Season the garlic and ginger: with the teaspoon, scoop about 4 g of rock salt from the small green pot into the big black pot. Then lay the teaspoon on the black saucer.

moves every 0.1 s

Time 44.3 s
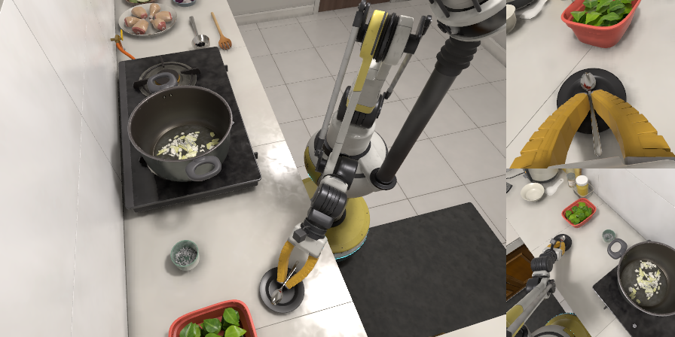C555 R525726314459568439417500556003e576606413

hold
R500501500
hold
hold
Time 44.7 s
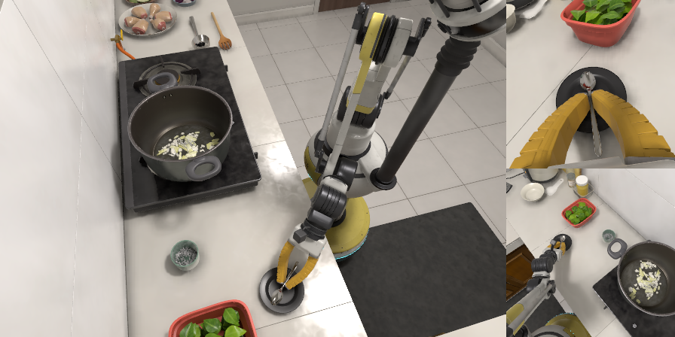C555 R525727314459567439417500556013e576606412

hold
R500499500
R501492501
R502483503
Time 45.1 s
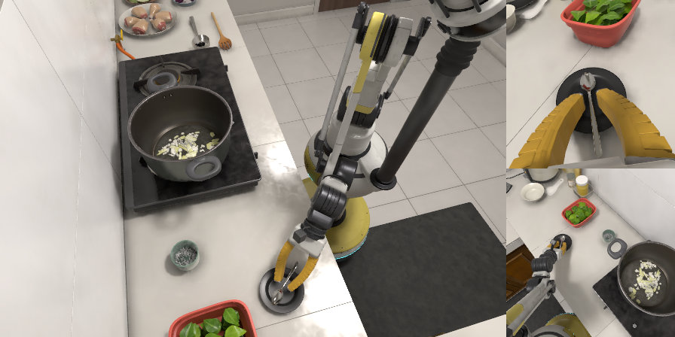C555 R525726314459568439417500556021e576606413

R504474506
R506469509500500500540
R508467511500500500540
R509466512499500500540
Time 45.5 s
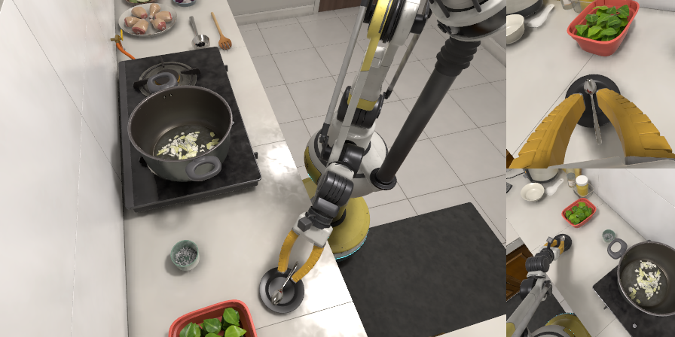C555 R527714317459568439417500556021e582600428

R508469512499500501540
R507472511499500501540
R507478509499500500540
R506481508499500500540
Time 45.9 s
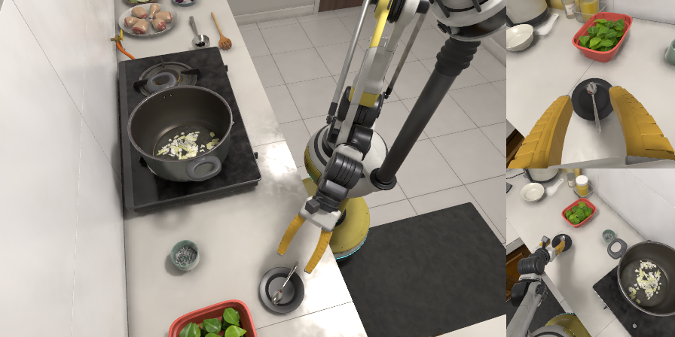C555 R530702322459568439417501556061e588598442

R505485507500500501540
R503489505500500501540
R502494502500500500537
hold
